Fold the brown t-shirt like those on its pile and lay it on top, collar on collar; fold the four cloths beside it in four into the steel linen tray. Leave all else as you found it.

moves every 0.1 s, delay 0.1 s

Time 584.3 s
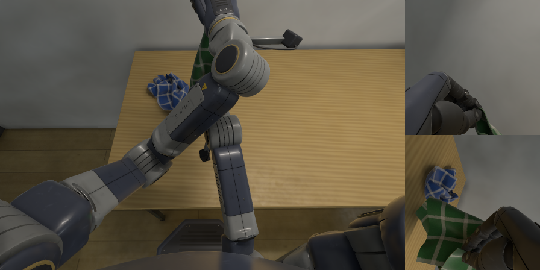C560 R501618352542553574413501549000t515539625i522548625m503548626r488547621l472549610e515623236 L502561366488561578515579441000t519451623i522442628m505459621r488453621l473452609e462609293 E500560

hold
hold
hold
hold
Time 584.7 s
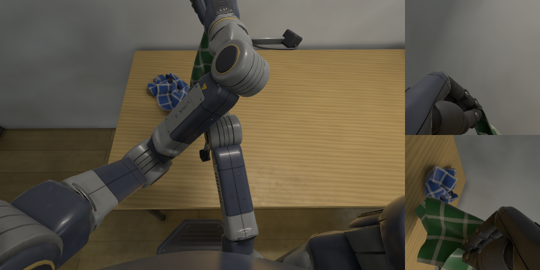C560 R501618352542553574413501549000t515539625i522548625m503548626r488547621l472549610e515623236 L502561366488561578515579441000t519451623i522442628m505459621r488453621l473452609e462609293 E500560

hold
hold
hold
hold
R504500498500499502500
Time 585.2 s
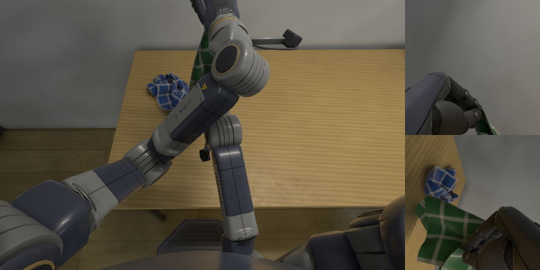C560 R501618352542553574413501549000t515539625i522548625m503548626r488547621l472549610e515623236 L502561366488561578515579441000t519451623i522442628m505459621r488453621l473452609e462609293 E500560

R509500498501498504500 L501498499500501500500
R515499497502497506500 L501498498500502500500
R519498496503497507500 L501498498500502499500
R520498495503496508500 L501499498500503499500
